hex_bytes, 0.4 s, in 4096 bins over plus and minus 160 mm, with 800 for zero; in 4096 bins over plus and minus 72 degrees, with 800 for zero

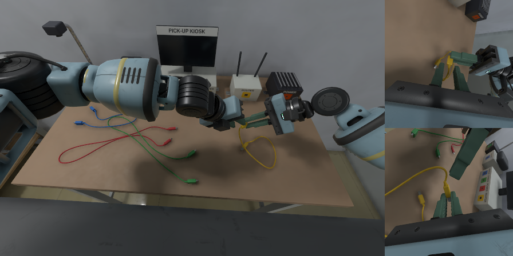R 188 410 309, -74 65 17, -44 -66 60, 11. L 140 381 286, 67 71 21, 74 -65 -17, 23. Base. Head 3 55. Camera 517, 0 82 57, 100 0 0

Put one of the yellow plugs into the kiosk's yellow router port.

800800800800800800FEE7F181F91A81280A812C8F800800800800800
